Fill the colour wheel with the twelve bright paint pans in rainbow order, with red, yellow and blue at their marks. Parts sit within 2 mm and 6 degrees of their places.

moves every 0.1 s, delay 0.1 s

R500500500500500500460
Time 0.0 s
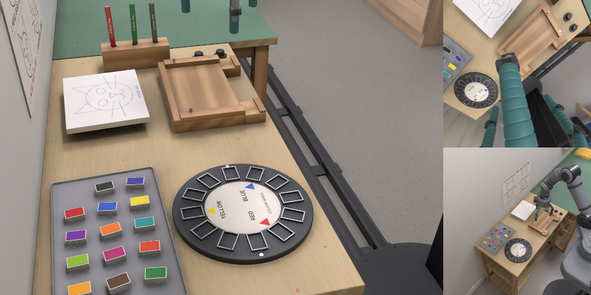C536 R501588467501600500478500598128e537466468

R496499495500504500460
R490497488499509500460
R480497477498515500460
R471497466497521500460
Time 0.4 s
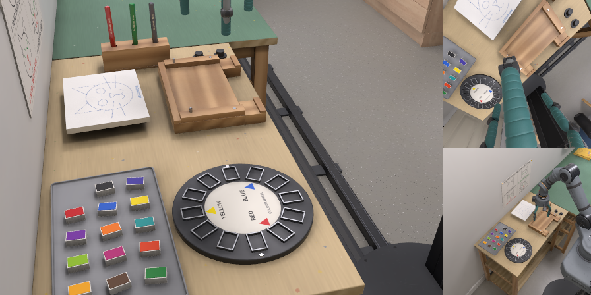C536 R497587462501600498491502600109e535467465

R464498457496526500460
R458499452496528500460
R457500450496529501460
R456500450497529502460
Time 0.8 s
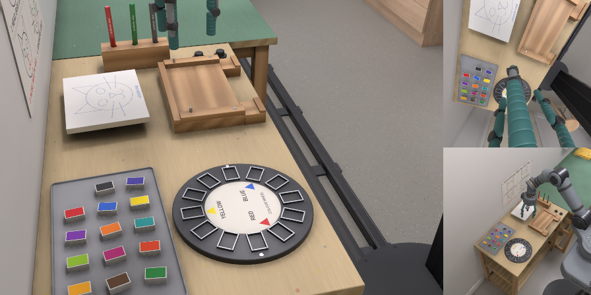C536 R479586441499600493533507594073e525474452

R456499450497528503460
R455499449497529503500
R455500449497529504500
R455501450497529504500
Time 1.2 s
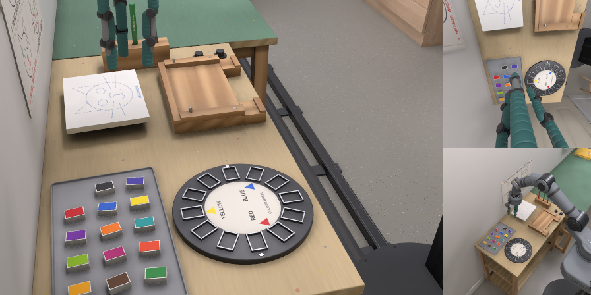C536 R460586419493599491570511571037e516484437

R458503454497527504500
R462505458498526504500
R470507468499521504500
R478508478499515504500
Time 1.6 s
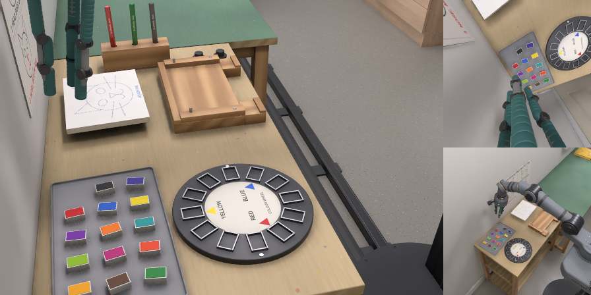C536 R445589401486599492590516540033e511501423

R486505489499509503500
R494502497
hold
R499500500
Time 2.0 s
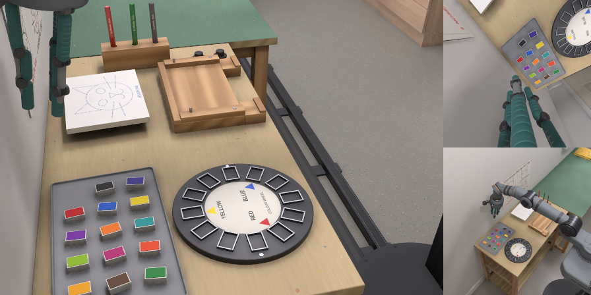C536 R441590399483598493593518532033e510507420

hold
hold
R500502500
R500506500e500507500
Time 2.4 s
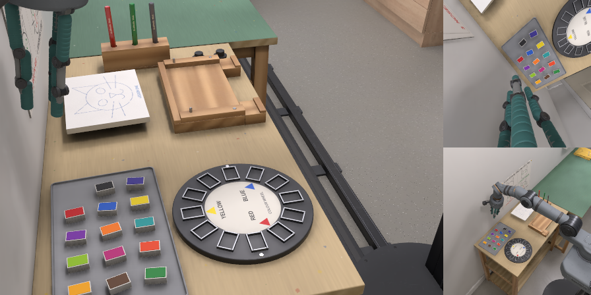C536 R441590398483598493593518532033e510507420

R500512500e500514500
R500517500e499518500
R500521500e500521500
R500526500e500524500
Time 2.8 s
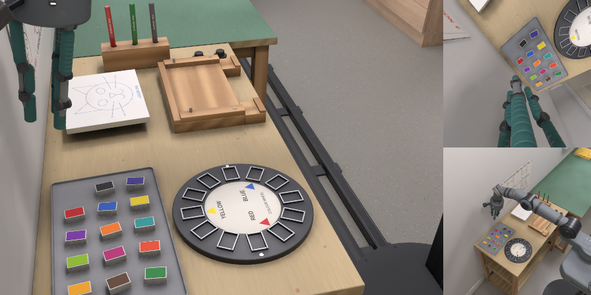C536 R441598398483598493593518532033e510515420

R500527500e500525500
R500525500e500524500
R500524500e500523500
R500522500e500522500
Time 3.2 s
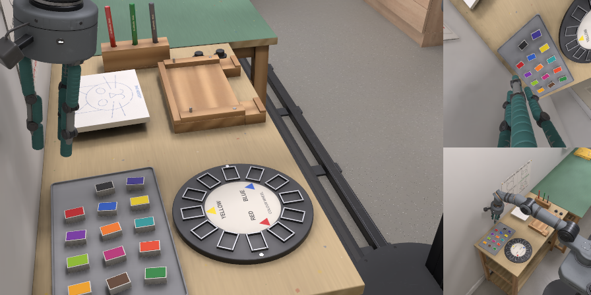C536 R441609398483598493593518532033e510525420

R500521500e500522500
R500521500e500522500
R500521500e500522500
R500522500e500523499
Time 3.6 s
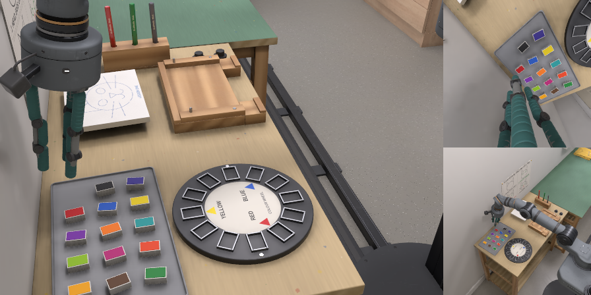C536 R441619398483598493593518532033e510535420

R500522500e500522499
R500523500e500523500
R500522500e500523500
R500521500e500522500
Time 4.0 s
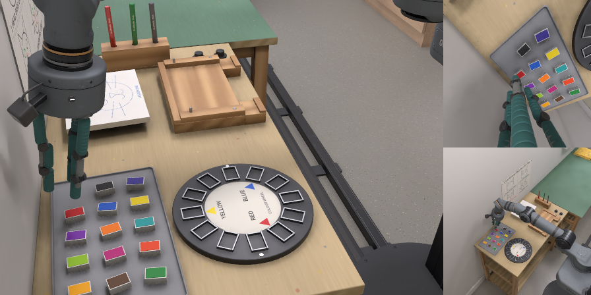C536 R441629398483598493593518532033e510545420

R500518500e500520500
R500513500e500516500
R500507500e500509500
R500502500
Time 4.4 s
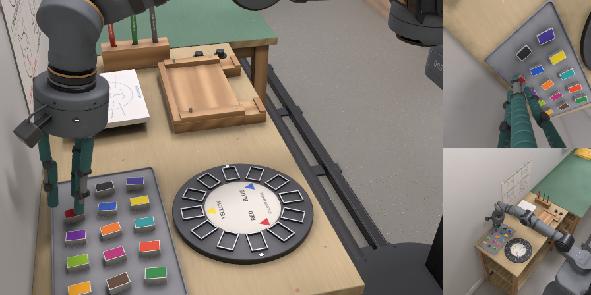C536 R441635398483598493593518532033e510552420

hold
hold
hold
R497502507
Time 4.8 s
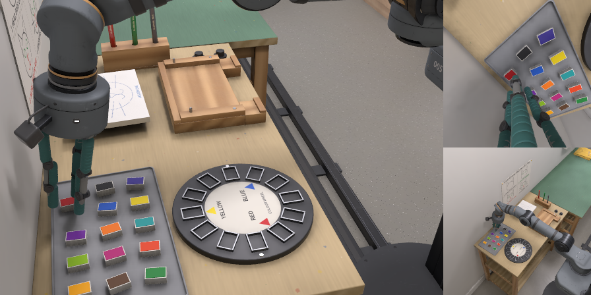C536 R441635398483598493593518532033e510552420

R494504514500500501500
R492504516500500502500
R493503514
R496503507
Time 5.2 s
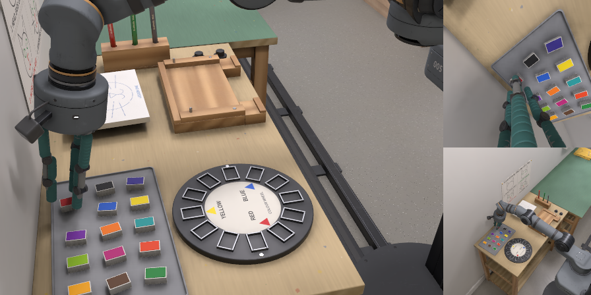C536 R439636404481598493592520532033e509553424

R499504502
R500505499
R500506500
R500507500
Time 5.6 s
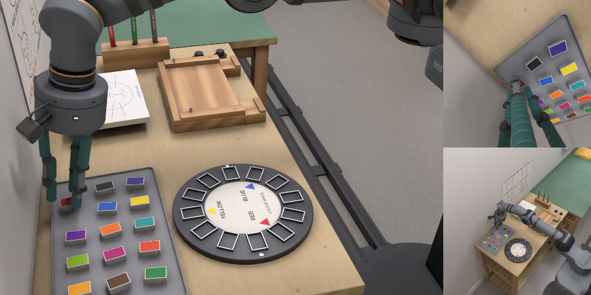C536 R438638405481598493592520532033e509554424

R500507500
R500504500
R499502500
hold
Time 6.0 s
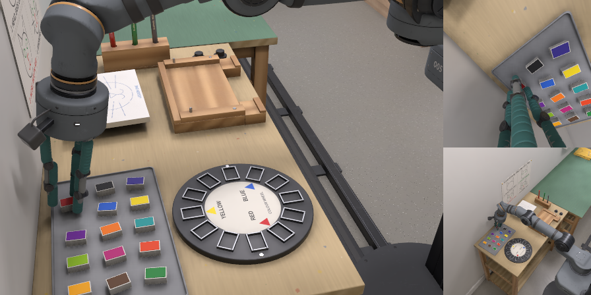C536 R438640405481598493592520532033e508556424

R500501500500499500489
hold
hold
hold
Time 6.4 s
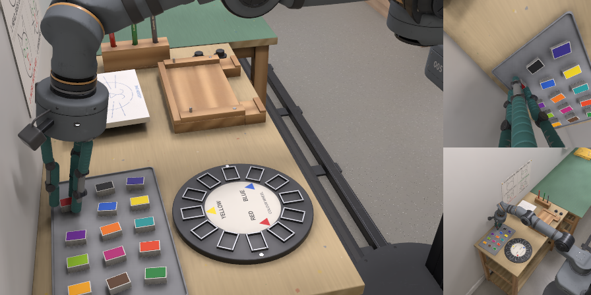C536 R438640405481598493592520533025e508556424

hold
hold
R500500500500500500496
hold
hold
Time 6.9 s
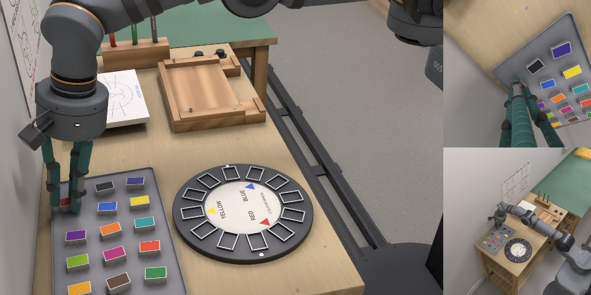C536 R438640405481598493592520533025e508556424

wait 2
R500494500
R502487500500501500500
R510485498500505500500
R520487496500509500500
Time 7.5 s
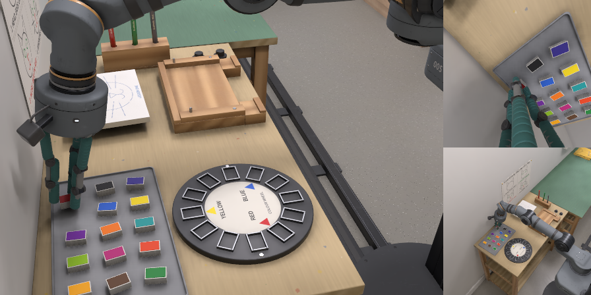C536 R439637405481598493593520532025e510549424

R534489494501515500500e519453498
R546492492500519499500
R557496491500522499500
R562499489500523498500
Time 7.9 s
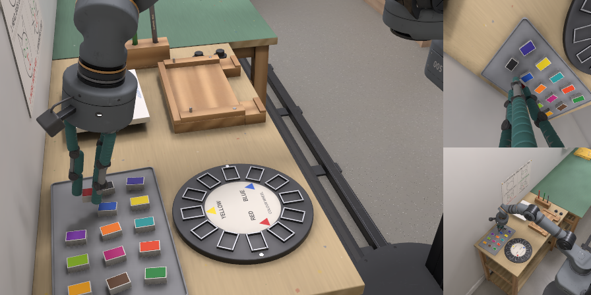C536 R454632402479598497597521509025e520528422

R565501488501524498500
R564502489501524498500
R565502489500525498500
R561502490500523498500
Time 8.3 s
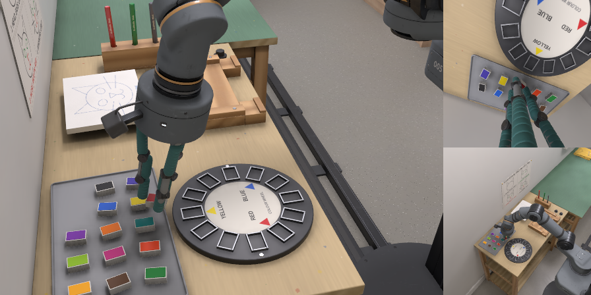C536 R478632397479598504595521479025e530518416

R542502493501516498500
R521502497501509498500e508499496
R510502499501505498500e504507507
R509501499500504499500e507512516
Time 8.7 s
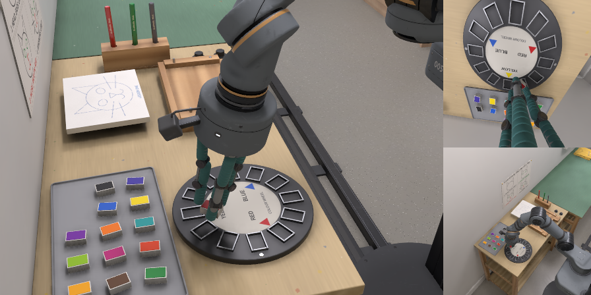C536 R497632393482598510587520456025e539514412

R512501499499505500500e511515519
R513501498499504500500e513518518
R513500496499504499500e513518515
R513500496500504499500e514516512
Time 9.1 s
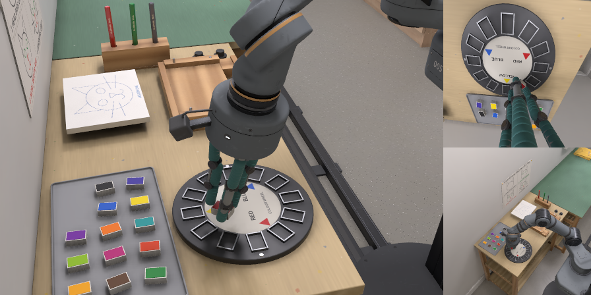C536 R502632393482598511584521450025e545521419

R513501497500504499500e512515509
R512501498500504500500
R513501497499504500500
R519501496500508499500e523529512
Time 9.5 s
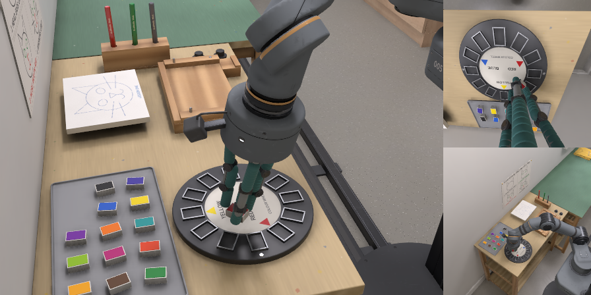C536 R508633392483598512581520444025e550526422

R528502495500512499500e532544513
R532503494499512500500e533544507
R527504493500511500500e527537502
R520505495500508499500e519529501
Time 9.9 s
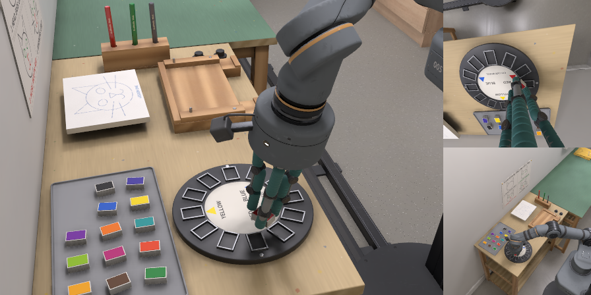C536 R519634390486598514570520432025e563544425

R511504498500505499500e510516501
hold
hold
hold
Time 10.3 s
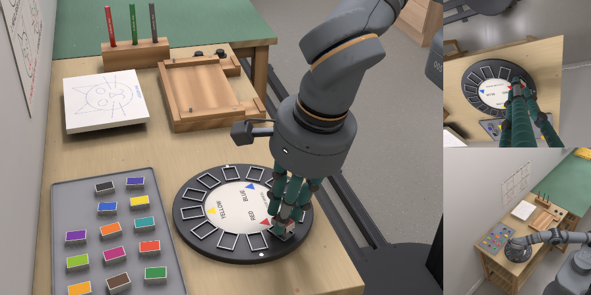C536 R523635389487598515566520427025e565548425

R499504500501500501500
R498507500e501511499
R498508500e501514499
R499506501
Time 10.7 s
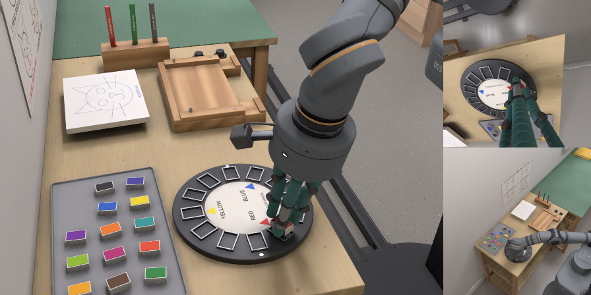C536 R523637389487598516566521428025e566551424

R500505500
R501505500
hold
hold
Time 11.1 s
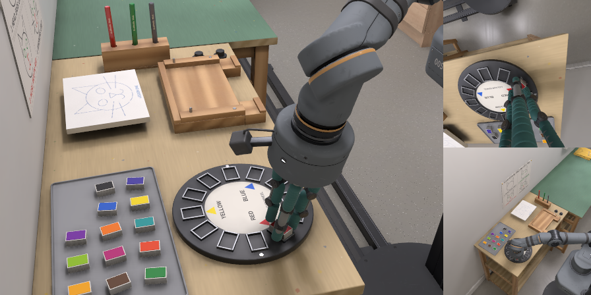C536 R523639389487598516566521428025e566552424

R499501499500501500510
R499501499500501500506
R499501500500500501500
R501501500
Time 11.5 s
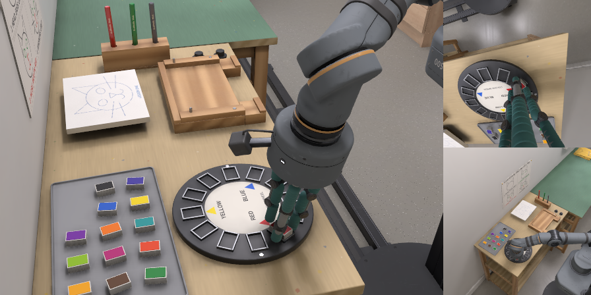C536 R523639389487598516565521427029e565553424

R501500500
R500494500
R499487500500499500503
R492487499499495499500
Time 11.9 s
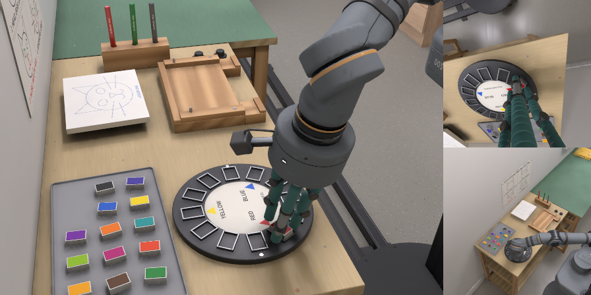C536 R523638389486598516565521427031e566552424

R483492497498489498500
R470496494498482497500
R460497492497477496500
R453498491496474495500
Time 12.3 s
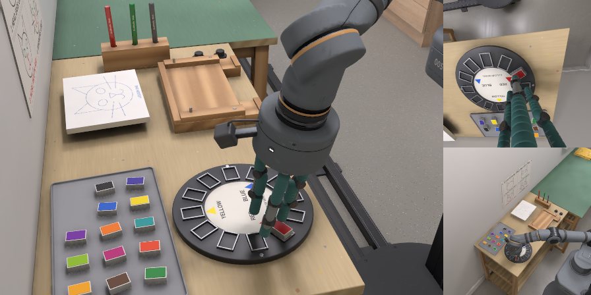C536 R515634388486598512577518439034e560549425

R448499491497472495500
R446500490497471495500
R447502490498472495500e451511488
R453504492499474495500
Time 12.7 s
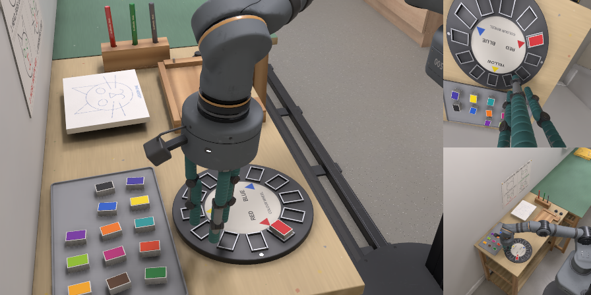C536 R491633383494600502598507479034e535551422

R459506493499476496500
R470507495499482497500
R480506497499488499500
R490503499500494500500
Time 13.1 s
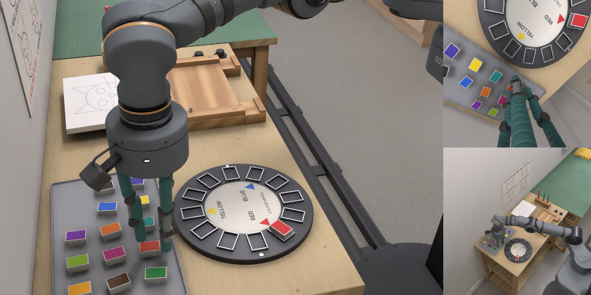C536 R476636381501600500600499509034e523554416

R496501500500498501500
hold
R500500501
R500500501
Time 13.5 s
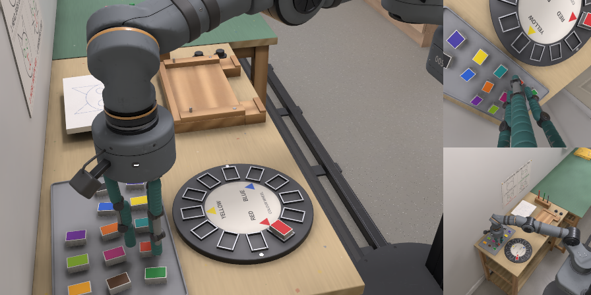C536 R474637380501600500599499514034e521555414

R500504501
R500508501500500501500
R499509501
R500508500
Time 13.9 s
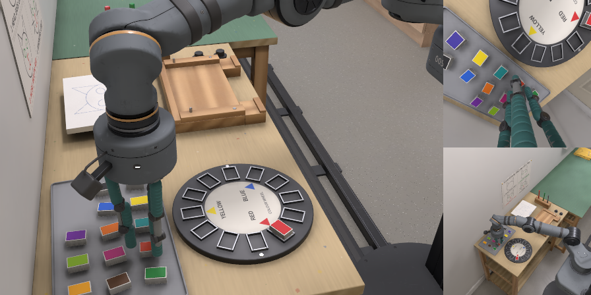C536 R474639381500600500599500514034e521556415

R500505500
R500502499
hold
R500500500
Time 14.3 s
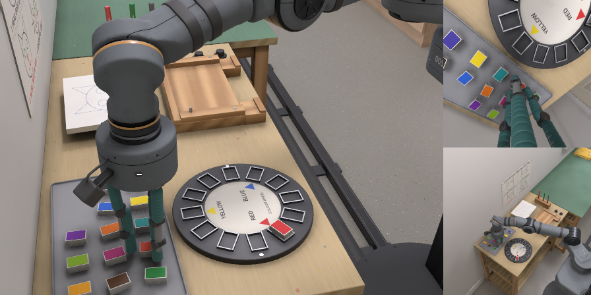C536 R473640381500600500599500514034e521557415

R500500500500500500488
hold
R500501500
hold
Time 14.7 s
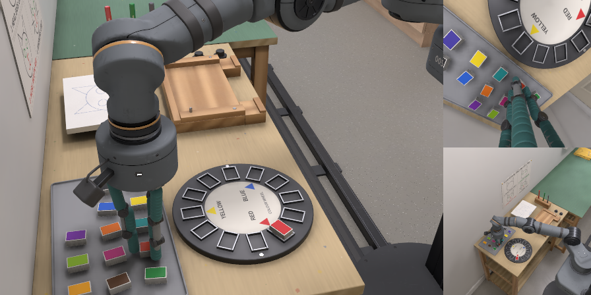C536 R473641381500600500599500514025e521557415

hold
R500501500500500500496
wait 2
R500494500
R501487500500499500500
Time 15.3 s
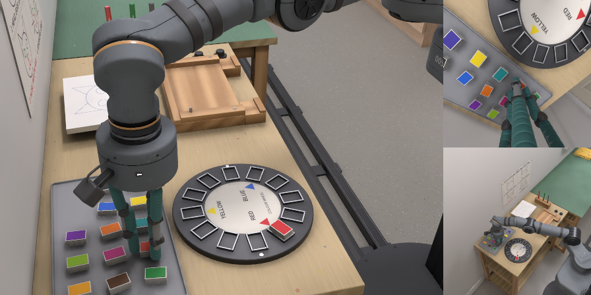C536 R473641381500600500599501514025e521557415

R504484501500494500500
R510486501501487500500
R516489501501480500500
R522492502500473499500
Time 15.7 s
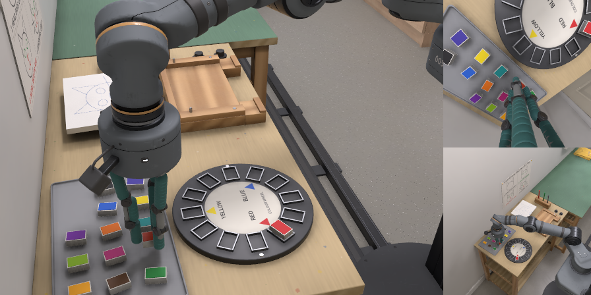C536 R476634381499600500596501528025e524551417

R526495502500470499500
R529497502500468499500
R530499502500468500500e520492509
R530500502500468500500
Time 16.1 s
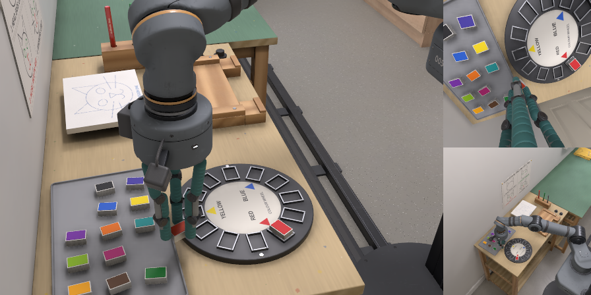C536 R488632382499600500573501568025e533545421

R530500502500468499500
R529501502501468499500
R529501502501467499500
R530501502500467499500
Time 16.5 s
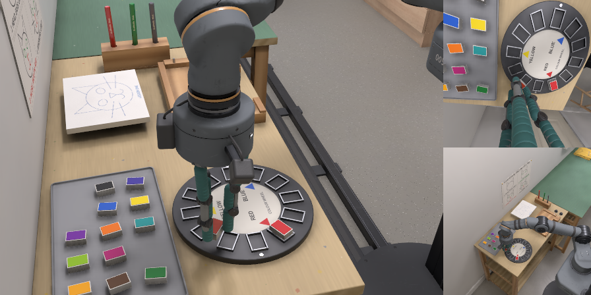C536 R499632382500600500538501593025e540542423

R527503502500469499500
R522504502500473500500
R517505501500480500500
R511505501500487499500
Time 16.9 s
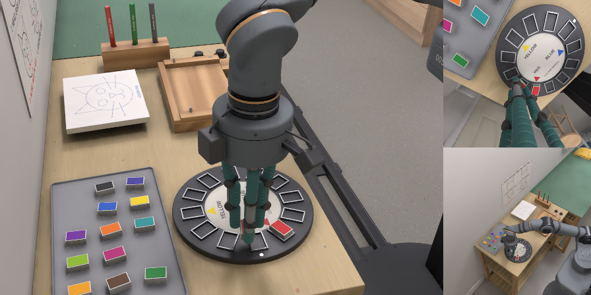C536 R511634383500600499492501600025e548537425

R505504501500493499500
hold
hold
hold
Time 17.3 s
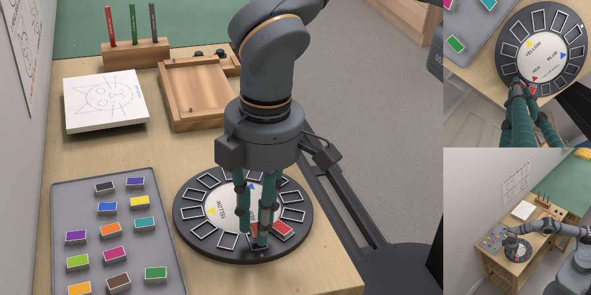C536 R514635383501600499479501598025e549537425

R500504500501500500500
R499507500
R499508500
R499506500
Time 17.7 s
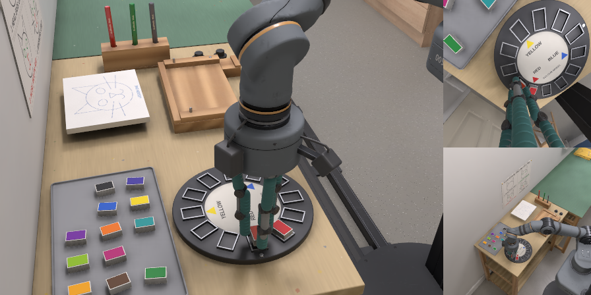C536 R514637383501600500479500598025e548539424

R500505500
R500504500
hold
hold
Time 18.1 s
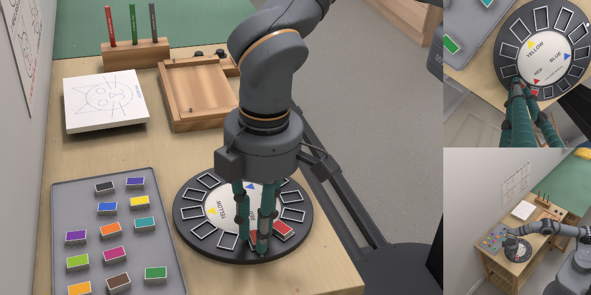C536 R514639383501600500479500598025e548539424

R500501500500500500510
R500501500500500500505
hold
hold
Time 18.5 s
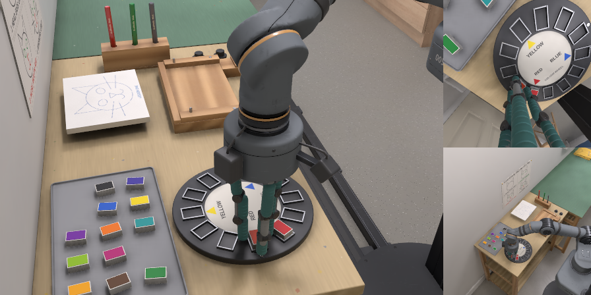C536 R514639383501600500479500598030e548540424

R500498500
R500492500
R499487500500501500503
R493488501500506500500
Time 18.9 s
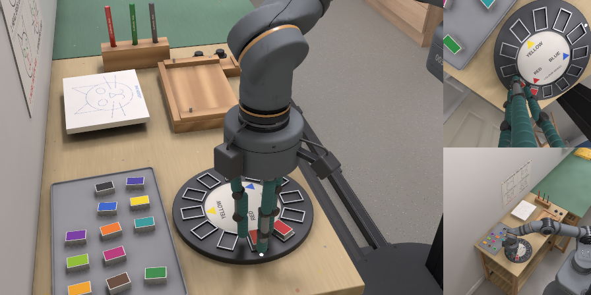C536 R514637383501600500479500598030e549539424

R485493502500513499500
R473497503500520499500
R464498504500526500500
R457498504500530501500
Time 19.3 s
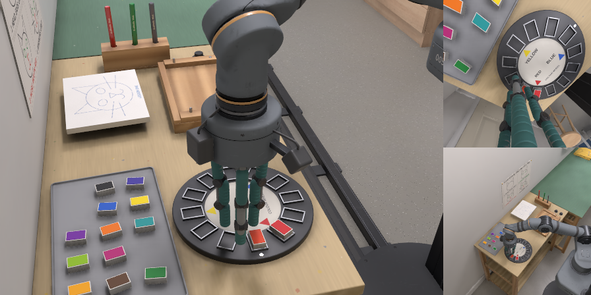C536 R505634385501600500503500600033e544538425

R453499505500531501500
R450500505499532501500
R450501505499532501500
R450501505500532501500
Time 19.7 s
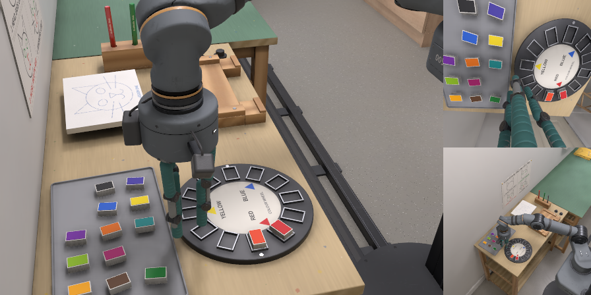C536 R482634387501600499554501584033e527545422

R451501505500531501500
R456503505500529502500
R461504505500527502500
R471505503500521502500
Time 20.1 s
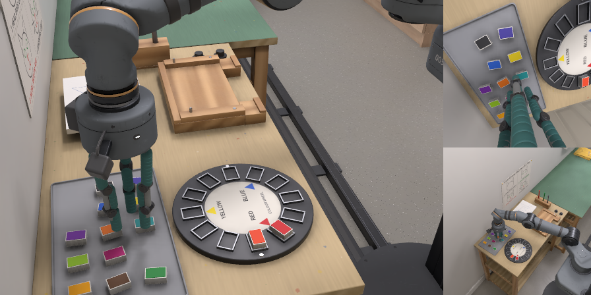C536 R463635389500600499585500552033e515553417

R480505502500514501500
R490503502500506501500
R496501501
hold
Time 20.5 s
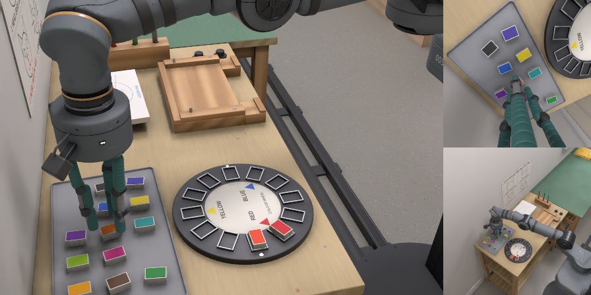C536 R458636390499600499591501541033e512557414

hold
R499505499
R499509499
R499509500
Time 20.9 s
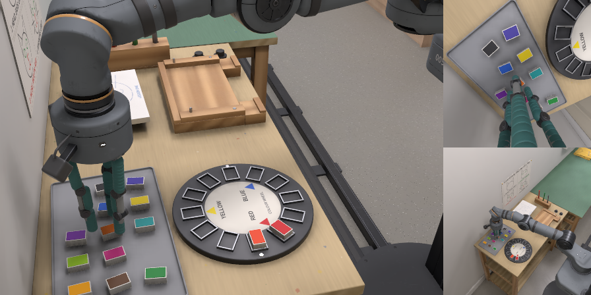C536 R458638389499600499591501541033e512558414

R499507501
R500504500
R500502500
R500501500
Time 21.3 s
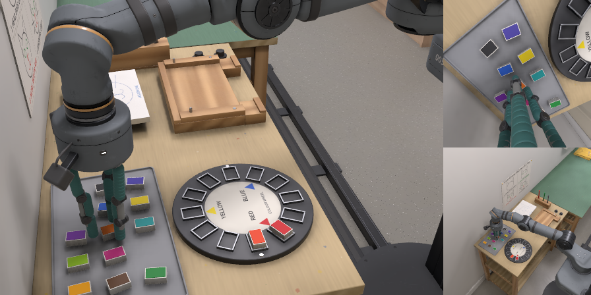C536 R457640389499600499591501541033e512559414

R500501500500500501489
hold
R500500500500500500500
R500500500
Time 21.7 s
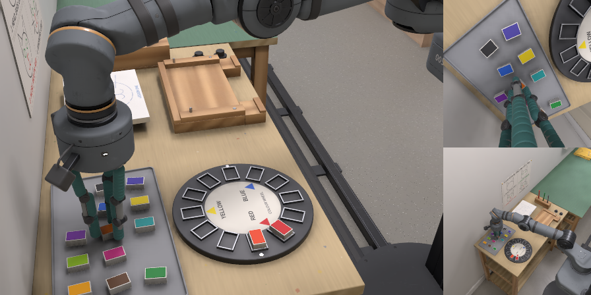C536 R457640389498600499591502541025e512559414

hold
R500500500500500500496
hold
hold
R500493500
